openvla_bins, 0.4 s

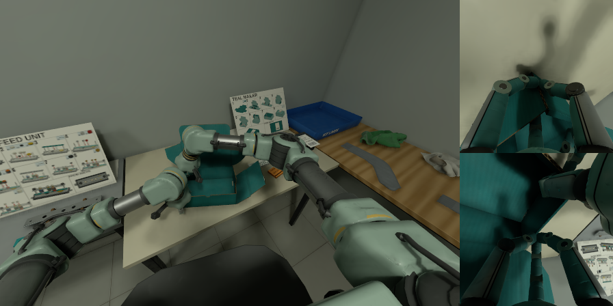R -200 94 661, -39 58 71, -92 -19 -34, 0, tips 0 -7 147, 6 4 147, -7 4 147. L -201 204 638, -13 49 86, -98 -21 -3, 6, tips 0 12 144, 12 3 141, -6 -6 144. Base. Camera 1411, 0 -76 -65

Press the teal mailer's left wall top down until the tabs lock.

127 131 131 128 128 128 0 128 128 128 128 128 128 128 128 128 128 128 128 128 128 128 17 128 128 128 128 128 128 128 128 128 128 128 128
